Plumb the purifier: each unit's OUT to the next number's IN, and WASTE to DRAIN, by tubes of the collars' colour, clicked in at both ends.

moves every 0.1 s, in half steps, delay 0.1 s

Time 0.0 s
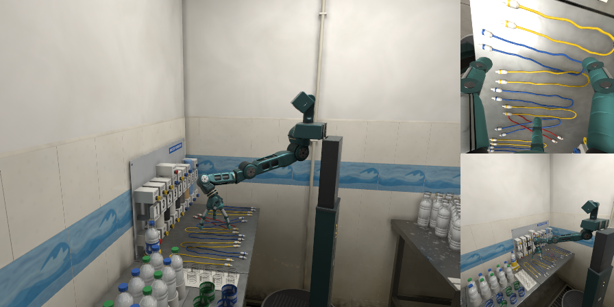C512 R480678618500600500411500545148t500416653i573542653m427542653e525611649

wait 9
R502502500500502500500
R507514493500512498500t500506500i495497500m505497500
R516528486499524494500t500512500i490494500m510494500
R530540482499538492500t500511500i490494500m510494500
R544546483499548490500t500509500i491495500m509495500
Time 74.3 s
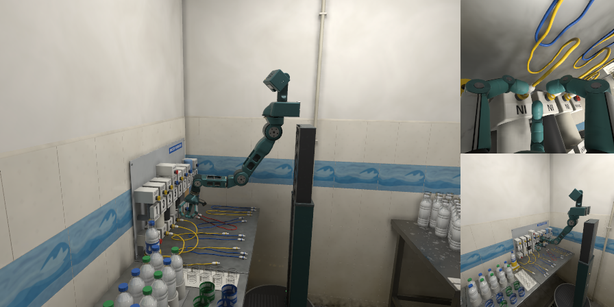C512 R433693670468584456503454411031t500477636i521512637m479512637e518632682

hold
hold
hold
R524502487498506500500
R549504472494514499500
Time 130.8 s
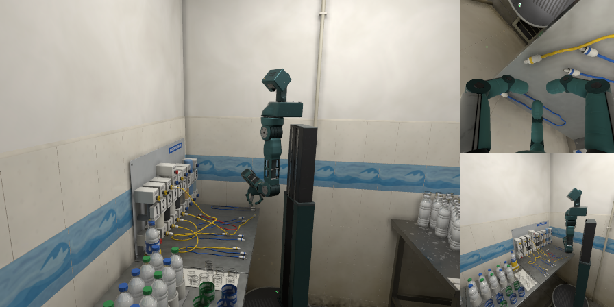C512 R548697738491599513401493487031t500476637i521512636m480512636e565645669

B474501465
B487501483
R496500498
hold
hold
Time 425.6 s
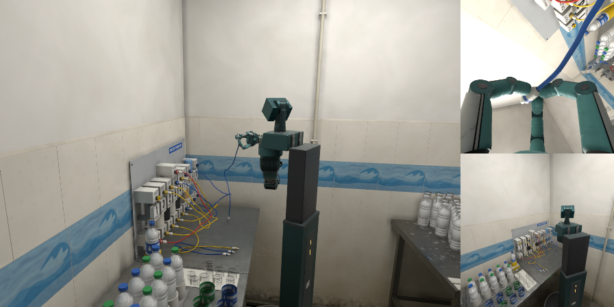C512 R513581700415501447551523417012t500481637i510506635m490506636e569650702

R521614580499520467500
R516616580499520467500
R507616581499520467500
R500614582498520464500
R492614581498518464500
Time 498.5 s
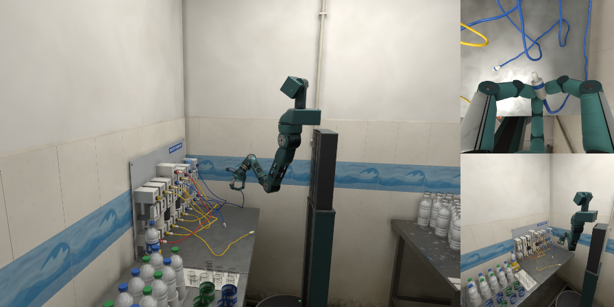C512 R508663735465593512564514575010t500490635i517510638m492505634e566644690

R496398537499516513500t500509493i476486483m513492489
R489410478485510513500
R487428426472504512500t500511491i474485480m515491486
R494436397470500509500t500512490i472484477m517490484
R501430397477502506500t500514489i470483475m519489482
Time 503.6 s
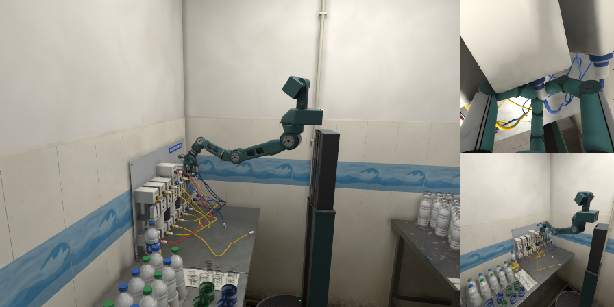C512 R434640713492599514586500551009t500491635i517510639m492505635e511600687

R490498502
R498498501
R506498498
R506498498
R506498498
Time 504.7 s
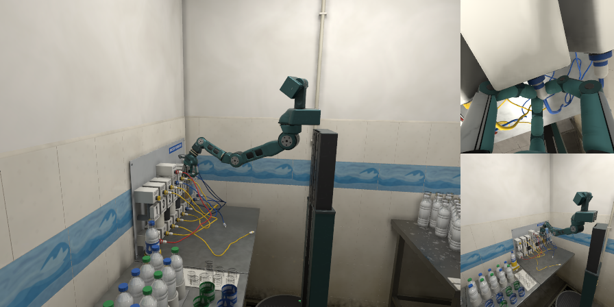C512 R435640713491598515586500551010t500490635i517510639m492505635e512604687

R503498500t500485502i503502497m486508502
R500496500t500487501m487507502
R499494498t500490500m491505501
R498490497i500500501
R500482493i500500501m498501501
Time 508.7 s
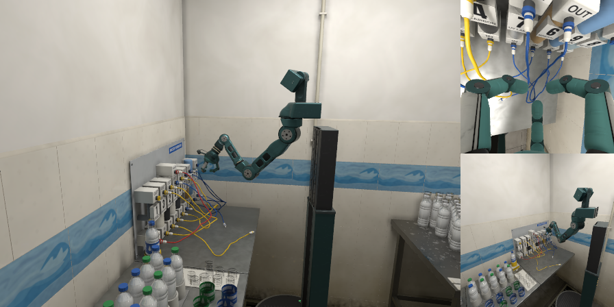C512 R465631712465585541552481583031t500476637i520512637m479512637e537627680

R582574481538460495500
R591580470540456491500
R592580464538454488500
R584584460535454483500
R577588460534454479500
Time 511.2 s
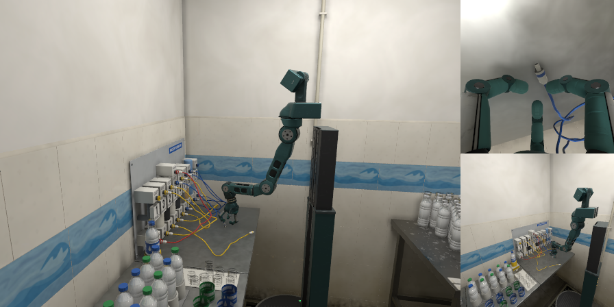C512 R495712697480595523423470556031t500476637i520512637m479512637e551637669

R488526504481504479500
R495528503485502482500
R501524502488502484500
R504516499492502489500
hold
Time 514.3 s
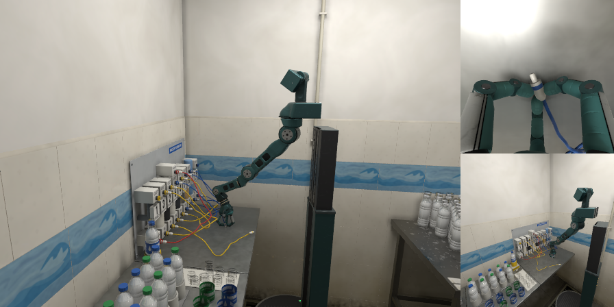C512 R494719697497600509422492562013t500486635i516509637m490506634e531622680

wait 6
R500498497502502506500
R507490493501504512500
R514484488500506514500t500511493i479488485m515491488
R515480490502508516500
R518468490498516521500i478487484
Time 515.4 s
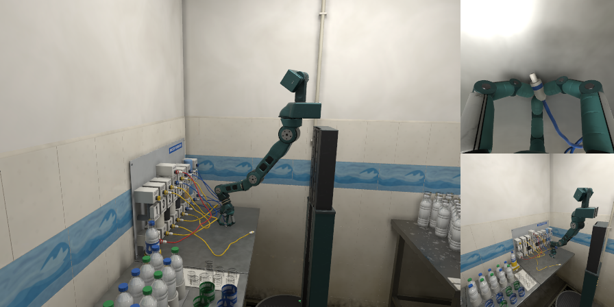C512 R495717696490599510425486564012t500487635i516509637m490506634e545633674

R521454492490528531500i479488485m515492489
R523448491486540532500t500510492i478487484m515491488
R528456488483550521500t500512491i476486482m517490486
R531464471484558509500t500514489i474485479m519489483
R538470449486560498500i473484477m520488482
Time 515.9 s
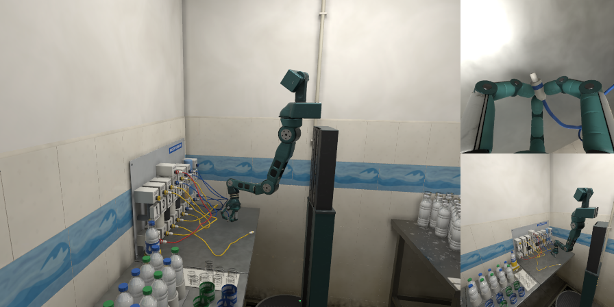C512 R501706693472596508453479586011t500488635i516509637m491505634e565642667

R542470424490554490500
R549468407496542483500t500513489
R559480403503520483500
R570504412508492490500
R566524437508476497500
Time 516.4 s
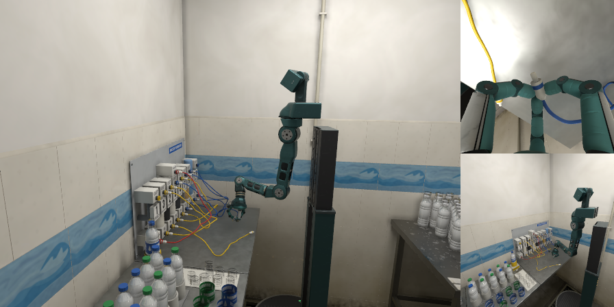C512 R514699672485598512482485597011t500489635i516509637m491505634e582645655

R549532465505470504500t500512491i474485480m518490485
R527528486502476503500t500513489i472484477m520489482
Rt500512491i474485480m518490485
R500504500t500511491
Rt500509493i478487484m514492489
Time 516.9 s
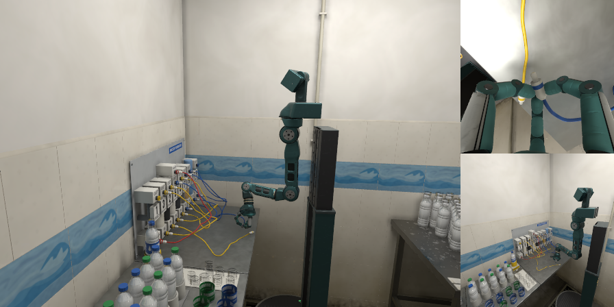C512 R522705665482597513465481592011t500489635i516509637m491505634e589645653

hold
R501490512502506503500
R503472532506514508500
R506450554511524512500
R509430575515532514500
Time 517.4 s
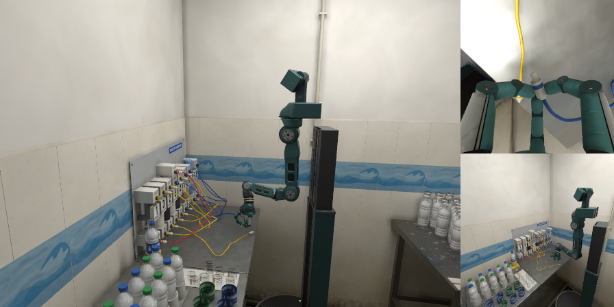C512 R523701669479596517472478593011t500489635i516510638m491505634e591645651

R510416584517538517500i476486483m515491488
R511412588521540519500t500511491i474485480m517490485
R513412588521540519500t500513490i473484478m519489483
R512412587521538519500t500514489i472484476m520488482
R507412586521538522500
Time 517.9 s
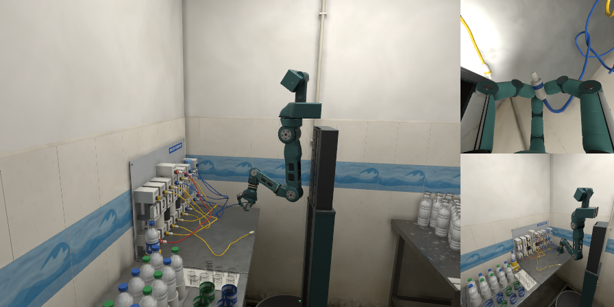C512 R526680692474588539508462592011t500489635i516509638m491505634e592644648

R501412588521538522500
R489414589519536521500
R474414589517534520500
R464416589514530520500
R459418588512528521500
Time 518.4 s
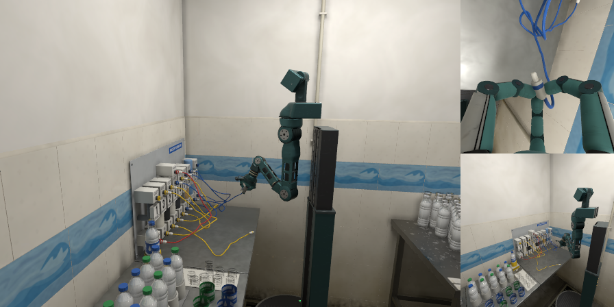C512 R523657715474576560543453577010t500489635i517510638m492505635e581645658

R458418586511528519500
R457418584508528519500
R454422588504528517500
R448434593502528513500
R451452586499524508500
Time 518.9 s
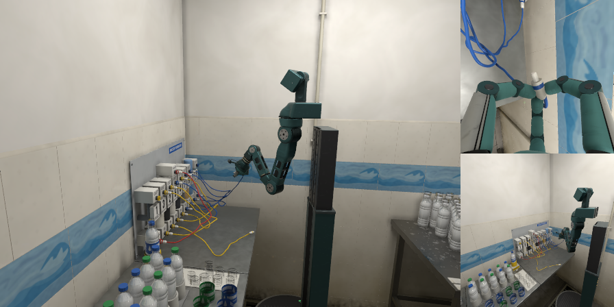C512 R512636738480568571568458560010t500490635i517510638m492505635e563639678

R457476567493518505500
R474494543494512502500
R490500517
hold
hold
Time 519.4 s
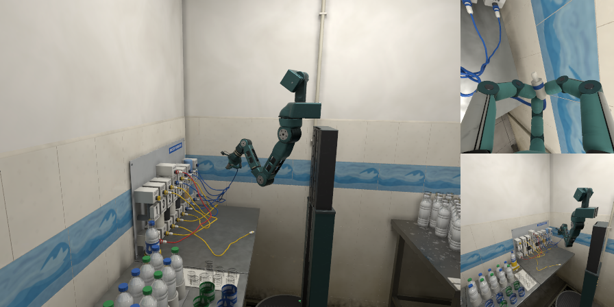C512 R505632751486570570576462553010t500490635i517510638m492505635e556634686

hold
hold
R498500501
B501500500
B510500500
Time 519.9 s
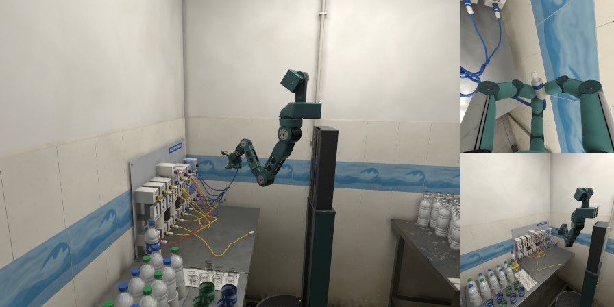C512 R505632750486569571576462553010t500490635i517510638m492505635e556634686

B524500499
B536500499
B537500499
B527500499
R500500500499500498500
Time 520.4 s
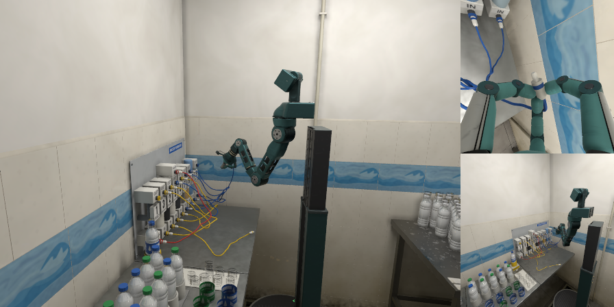C512 R491632751486569571576462553010t500490635i517510638m492505635e541634687

hold
Rt500511491i474485480m517490485
Rt500509493i477487483m514492488
hold
hold
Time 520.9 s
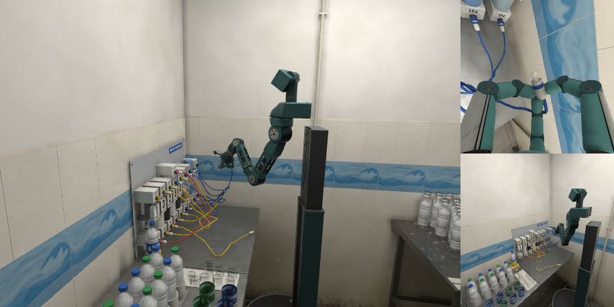C512 R493631751486570570576462553010t500489635i517510638m492505635e541634687

hold
hold
hold
hold
hold
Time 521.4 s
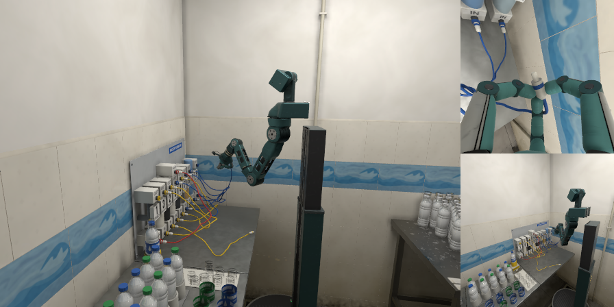C512 R491632752486570570576462553010t500489635i517510638m492505635e541634687

hold
R462512539492512499500
R432520580483522500500
R411520600481526504500i475486481m516491487
R414518590485522506500t500511491i474485479m517490485
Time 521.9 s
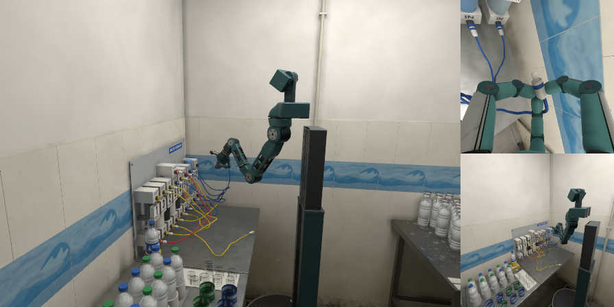C512 R482635761493575566581465548010t500489635i517510638m492505635e533626696

R442510556491512504500t500513490i472484477m519489483
R477502519497504502500t500513489i471483475m520488481
hold
Rt500510492i474485481m517490486
Rt500509493i476486483m515492488
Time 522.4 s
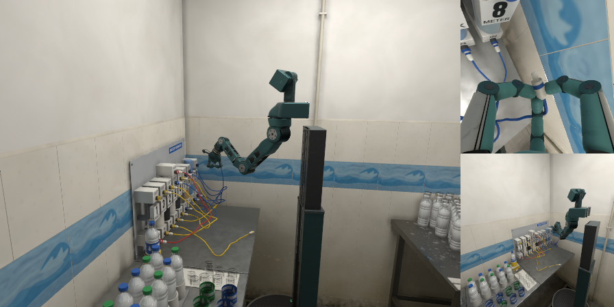C512 R473637771496579562585470543010t500490635i517510638m492505635e528620701

hold
hold
hold
hold
R462504519508500497500
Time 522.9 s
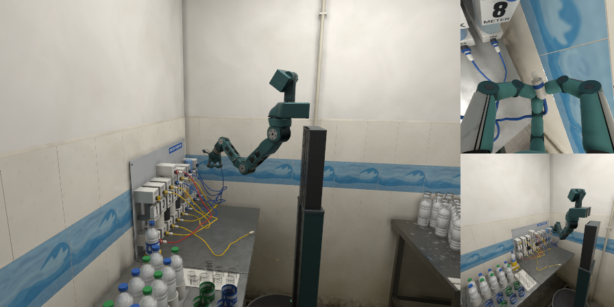C512 R473637771496579562585470543010t500489635i517510639m492505635e528620701

R423512540514498495500
R399518547519498492500t500510492i475486481m516491487
R404518541519498492500t500511491i473484478m518490485
R436510523514498495500t500513489i471483475m519489482
R476500507i470483474m520488481
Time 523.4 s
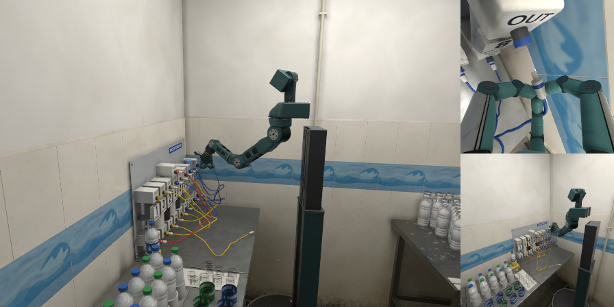C512 R454640781500571571583460539010t500490635i517510639m492505635e516607703

hold
Rt500511492i474485480m517490486
Rt500509493i476486482m514492488
hold
hold
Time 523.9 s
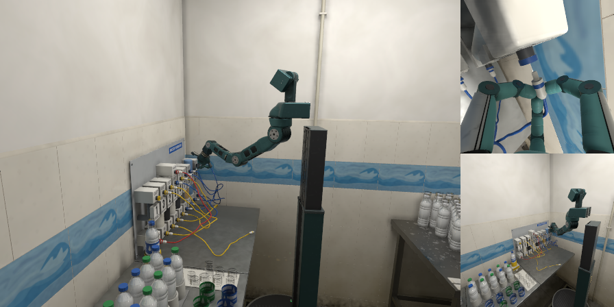C512 R453640781500570572583460539009t500490635i517510639m492505635e516607703

hold
hold
hold
R494502502500498500500
R485504503500496500500
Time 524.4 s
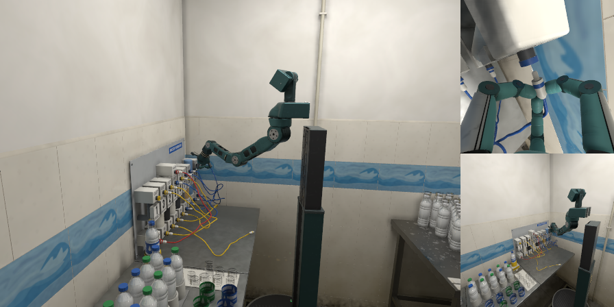C512 R453640781500570572583460539009t500490635i517510639m492504635e515607704

R482502503500496500500
R487500502
R490498503
R491498501
R488498501
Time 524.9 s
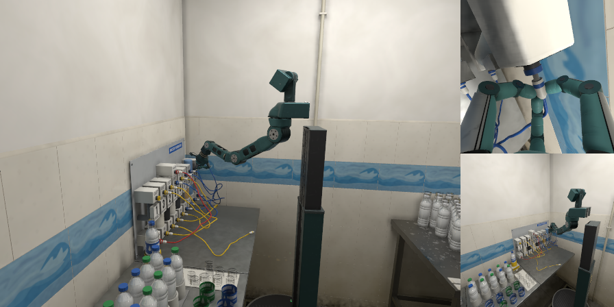C512 R450640782498570571582460541009t500490635i517510639m492505635e514604704

R487496502t500510492i473485479m517490486
Rt500512490i471483476m518489483
Rt500513489i470483473m520488481
hold
hold
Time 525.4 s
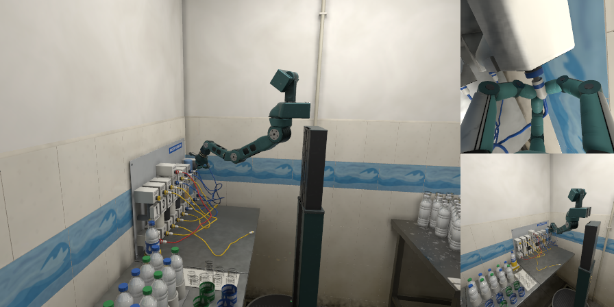C512 R449640782499570571582460541009t500490635i517510639m492504635e513603705

R485496503
R482496503
R478494503
R472494502
R468494503
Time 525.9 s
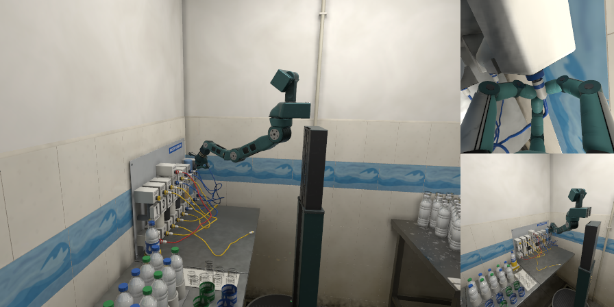C512 R448640782499570571582460541009t500491634i517510639m492504635e511600705

R465494505
R469494505
hold
hold
R482494503
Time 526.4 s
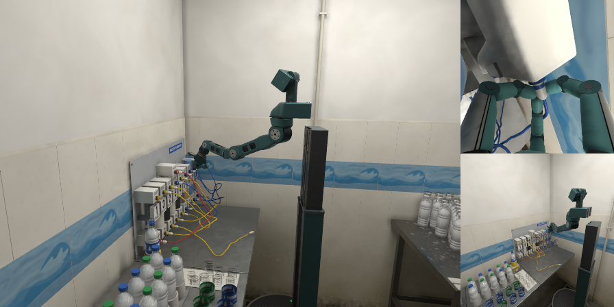C512 R447641782499570571582460541009t500491634i517510639m492504634e510598706

R491496501
R500498503
R507498500
R507498500
hold
